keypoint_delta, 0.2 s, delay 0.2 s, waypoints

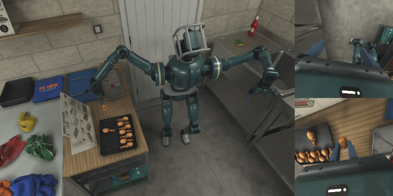R -427 1017 912, 1 100 -1, -31 1 95, 23. L 689 900 787, 0 100 0, -100 0 -9, 110. Base. Camera 1998, -4 73 68, 100 6 0

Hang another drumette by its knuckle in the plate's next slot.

R471500610496500504500500496 L500499500 B500500500
